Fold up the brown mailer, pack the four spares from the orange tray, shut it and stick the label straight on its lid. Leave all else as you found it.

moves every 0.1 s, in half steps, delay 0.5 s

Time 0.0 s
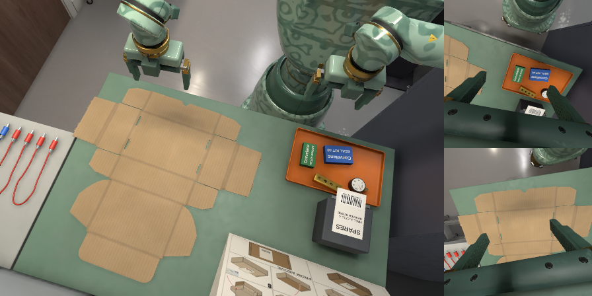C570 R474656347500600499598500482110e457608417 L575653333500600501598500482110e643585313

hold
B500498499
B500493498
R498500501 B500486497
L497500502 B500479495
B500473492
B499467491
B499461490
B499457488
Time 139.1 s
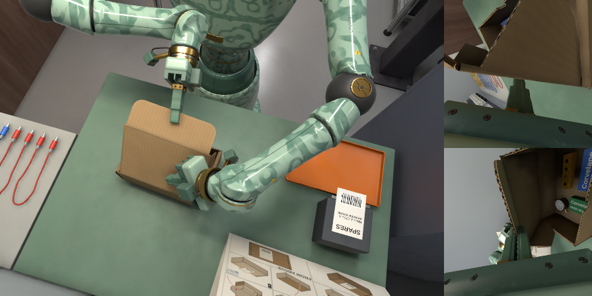C570 R484653318487524404509597523002e420622371 L481677291433571524537560429000e572626323

R502488515516500495500e493486500
R503474527527500490500e488478503
R504462536535500488500e482472505
R502458534534502486500e488470503
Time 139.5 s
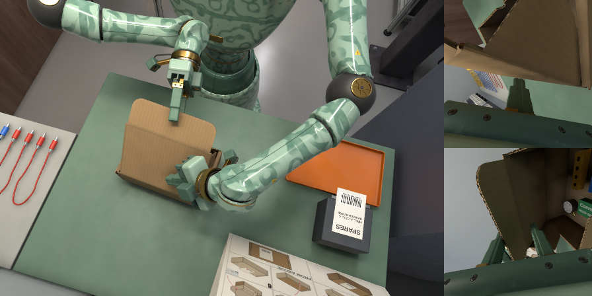C570 R484654318487518403507598517044e421625371 L481678291433571524537560429000e572626323

R503468519525512484500e504482495
R502484503516522480500e521496489
R504492495511528476500
R504494495509530477500
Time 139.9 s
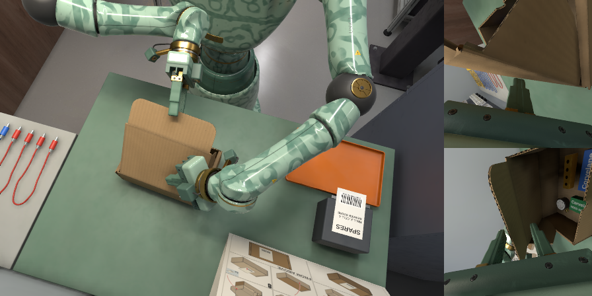C570 R484649323488535407512593534044e419621372 L481677291433571524537560429000e572626323

R502492496509530477500
R502492496509528477500
R502494496509528477500
R504494495509530477500
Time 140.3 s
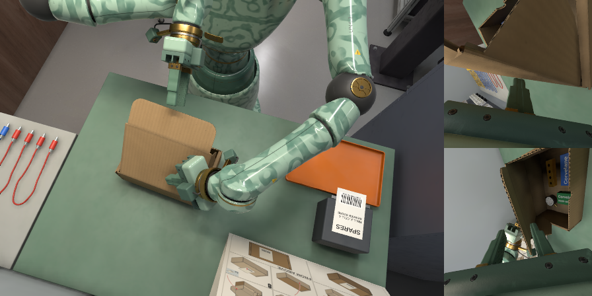C570 R485645325483550415531584544044e421619370 L481678291433571525537560429000e572626323

R504492495511530479500
R505492497511528479500
R503492498509528477500
R502492496509528477500
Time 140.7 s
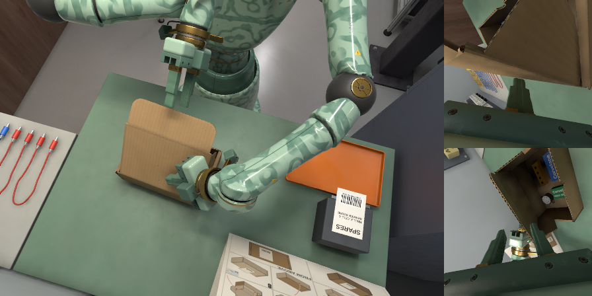C570 R485644324475561425556573539044e426615367 L481678291433571524537560429000e572626323

R502492496511528476500
R502492496509528477500
R504494495509528477500
R504492495509528477500e506494498
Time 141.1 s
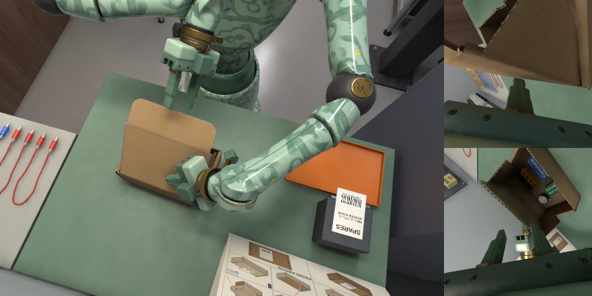C570 R486642323471569434573561532044e430608366 L481678291433571524537560429000e572626323

R502492496509528477500
R502494496509528477460
R504494495509528477460
R504494495509528477465
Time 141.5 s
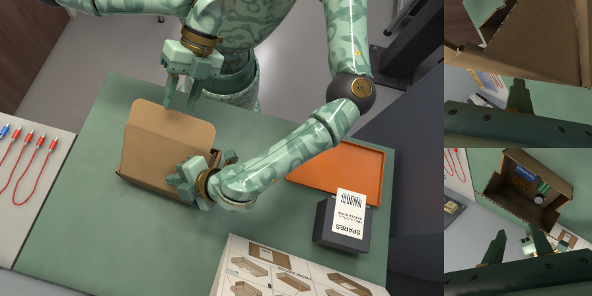C570 R486641322471579446587545518044e432603366 L481678291433571524537560429000e572626323

R502492496509528477500
R502492496509528477500
R502492496509528477500
R502492496509528477500
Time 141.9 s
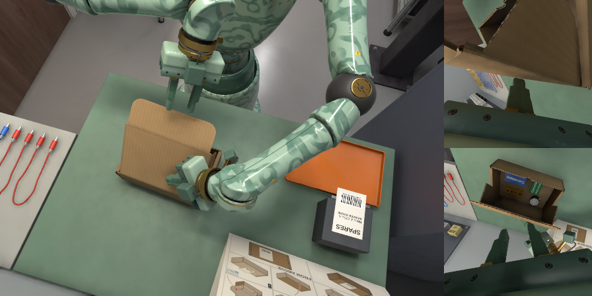C570 R487640320475588459596527499000e432601366 L481678291433571524537560429000e572626323

R502492496509528477500e494506502
R502494496509526477500
R503496498506516487500
hold
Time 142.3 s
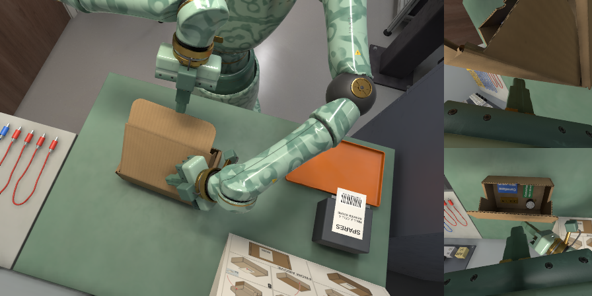C570 R488639319482593469598513483000e432599366 L481678291433571524537560429000e572626323

hold
hold
R502516511484500505500
R505532518470500509500
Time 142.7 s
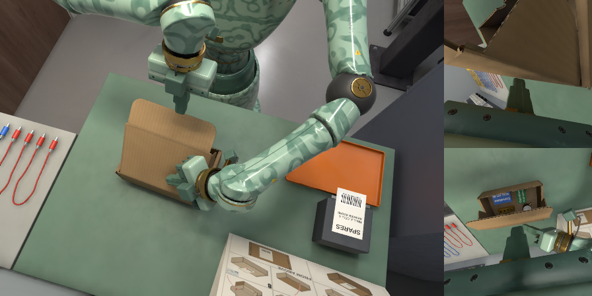C570 R488637318491597477594501466000e431600366 L480678291433571524537560429000e572626323

R507540522465500512500
R506538517465500512500
R504532507470500512500
R499526498476500508500e503524498 L499498503502498499500
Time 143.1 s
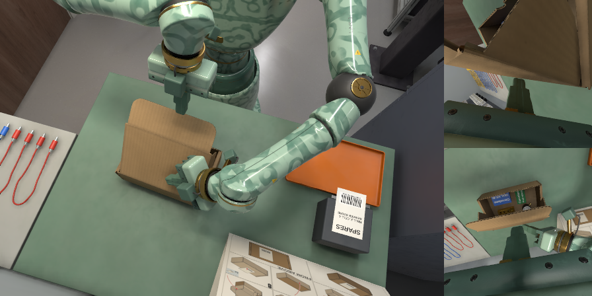C570 R489639319490596473594501466000e431601366 L481678291433570524537560429000e572626323

R500524500486500504500 L494492513508492497500
R502528506492500503500 L489486524513486494500
R501532509495500503500 L491492523511490495500
R500536507493500504500
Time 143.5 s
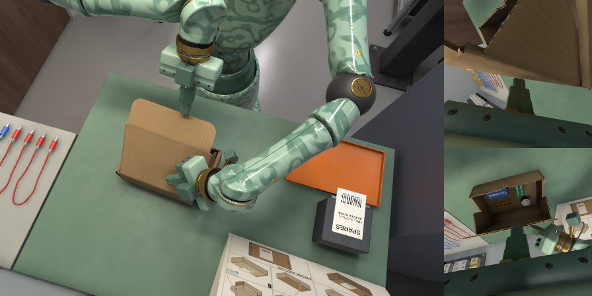C570 R490647322482585451594500466000e429604366 L481678291433570524537560429000e572626323

R499540503493500504500 L499504503
R497544499492500503500 L499502503502500499500
R492546495 L502500506
R486550492 L503494512503498498500
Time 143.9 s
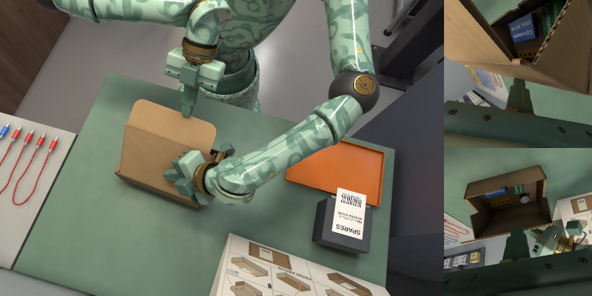C570 R490652323480580444594500466000e430608366 L479675295433571524544563436000e573624323

R481548488504502500500 L505492516505496497500
R480546484511502498500 L507492519508494497500
R482540483514500496500 L507492519510492496500
R483536485516500495500 L505494518513490494500
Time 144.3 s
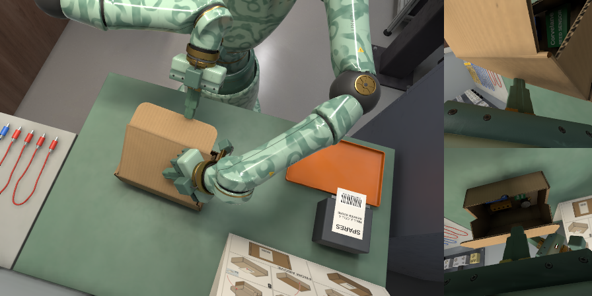C570 R491662324479577440594499467000e430613366 L479675295433570524545564437000e573624323

R481532481517500494500 L505494518514488496500
R482528478517500494500 L505496518514488496500
R485522476519502493500 L507496519516488495500
R487518480522502493500 L506500517515486493500
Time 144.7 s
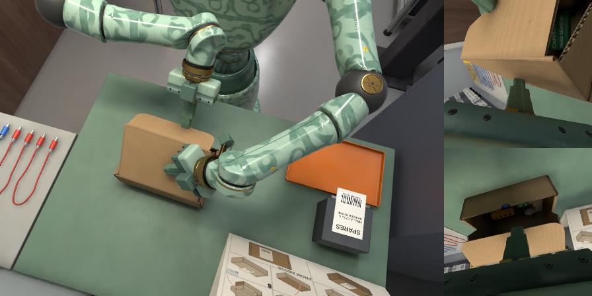C570 R488670322480581445594500466000e428620367 L480673297433571524549565442000e577623323

R495516492522500493500 L506506517
R502516506517500494500 L505512516503498498500
R504516514513500494500 L504514514
R504516514510500496500e499516503 L503516512
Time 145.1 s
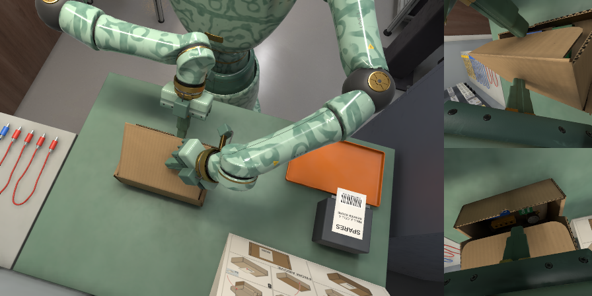C570 R485676318484589456594500466000e426625369 L481672301433570524556569454000e579621323

R503510512502500499500e499514503 L503518512
R504504510494500502500 L504518510
R502500511492500503500 L504516510
R502500511492500503500 L503516508
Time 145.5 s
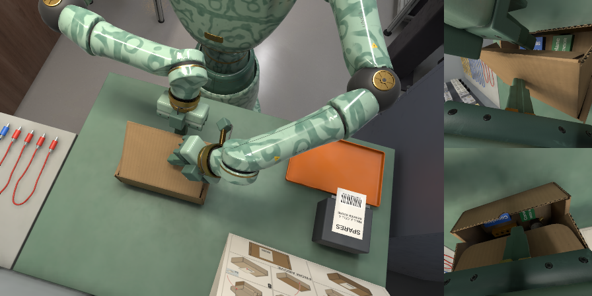C570 R485680319488594469594500466000e426626369 L481674303433571524559569459000e581621323

L503512505
hold
R499498498498500501500
hold
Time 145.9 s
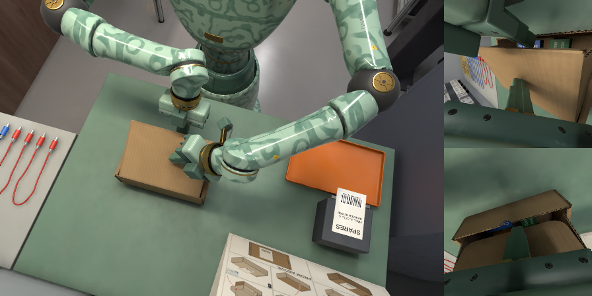C570 R486681321488594467594500466000e426628370 L482677305433571524559570459000e582623323

hold
R495482529 L501506502
R488466560 L502510503
R474458564500498500500 L502514503
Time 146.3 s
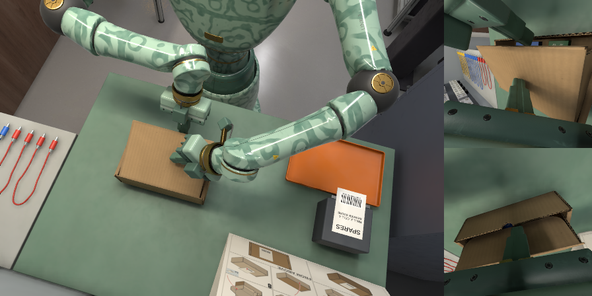C570 R486681322488593465594500466000e426628370 L482678305433571524559570459000e582623324

R461458551501492502500 L503520505
R461466532501480502500 L502522503
R468476517503470501500 L502524503
R471482511503464501500 L503524501
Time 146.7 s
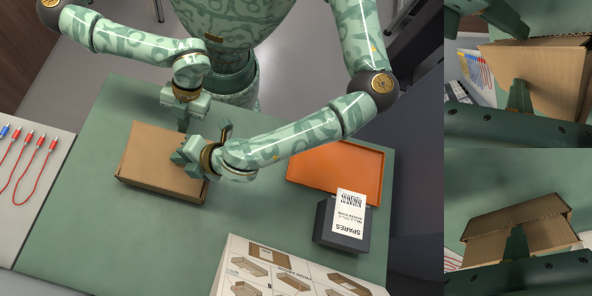C570 R485678328488592464594500466000e422625370 L482679305433570524559570459000e582624324

R471486506501462502500 L502524499
R469488503501462502500 L501522497
R469490500501464502500e462520538 L501518497
R469492496501464502500
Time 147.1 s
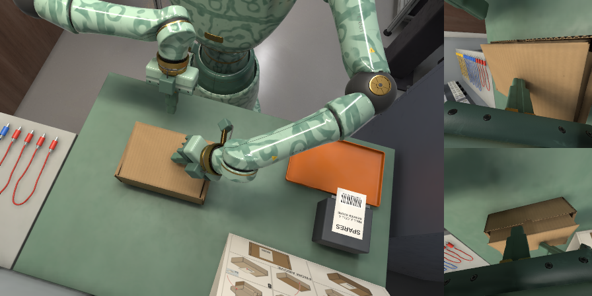C570 R477671336492592463598500479000e412621376 L482682307433570525559570459000e582626324

R470494493501462502500
R468496490500462500500
R468496490498462501500
R468498490499462503500
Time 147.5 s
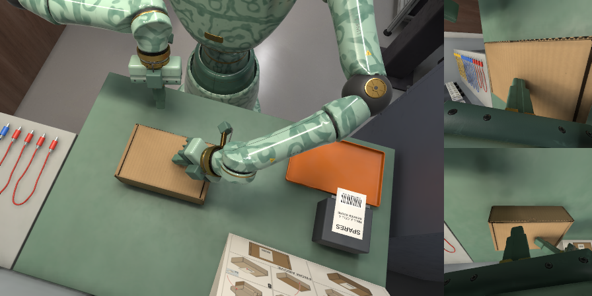C570 R471668336501593463600501507000e403624384 L483686307434571525559570459000e581628324

R468496487501464502500
R469496489500464500500
R469498489498462501500
R469498489499462503500
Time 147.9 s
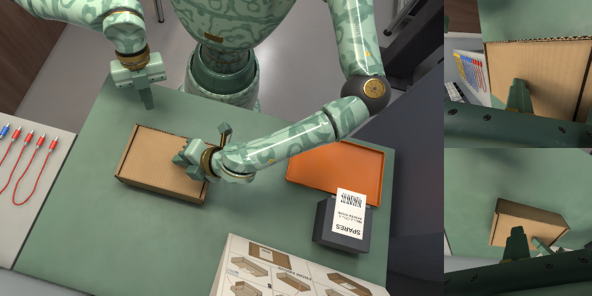C570 R464667335511593465594502535000e396627391 L483687307434571525559570459000e581628325

R469496489501462502500
R469496489500462500500
R468498487500462500500
R468498487499464503500
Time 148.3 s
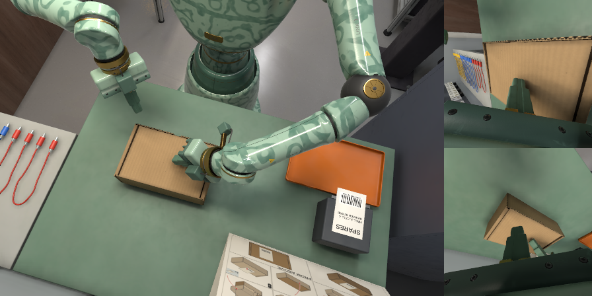C570 R457667332519593469581503559000e393629396 L483687307434571525559570459000e581628325

R469498489499464503500
R469496489501462502500
R472496489500466500500
R482498495500478500500
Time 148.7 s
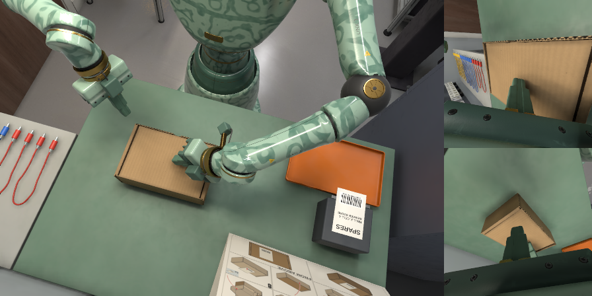C570 R449666329527594477558503581000e391629399 L483687307434571525559570459000e581628325

hold
hold
hold
L501504497
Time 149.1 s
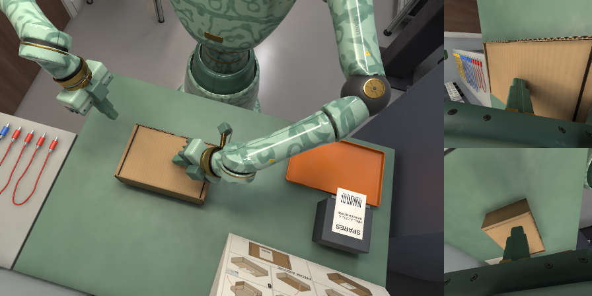C570 R444665327531594484537503593000e392629398 L483687307434571525559570459000e581628325

hold
L502506499
hold
hold
L500506500
